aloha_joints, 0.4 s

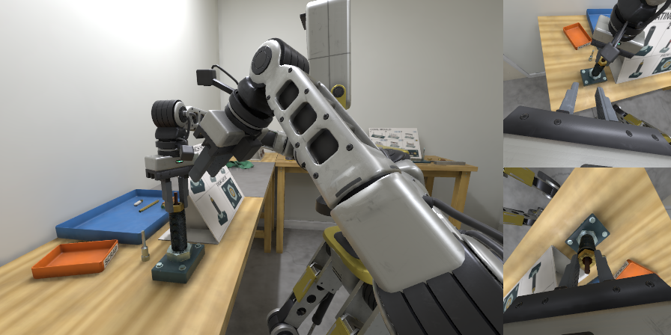R joints 105 -2 -89 66 -76 97 116, 456 67 164, 0 0 -100, 73 69 0, 28. L joints 72 65 -26 130 -81 92 23, 376 200 272, 52 -44 -73, -65 -76 0, 32. Torso joints 361. Base. Camera 343 614 364, -12 -97 -20, -99 12 0
[1.263, 1.134, -0.455, 2.265, -1.420, 1.600, 0.404, 0.29, 1.840, -0.029, -1.549, 1.160, -1.326, 1.685, 2.022, 0.26, 0.361, 0.000, 0.000, 0.000]

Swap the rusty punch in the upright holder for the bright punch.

[1.263, 1.135, -0.455, 2.265, -1.420, 1.600, 0.404, 0.29, 1.822, -0.032, -1.518, 1.155, -1.354, 1.709, 1.490, 0.00, 0.361, 0.000, 0.000, 0.000]
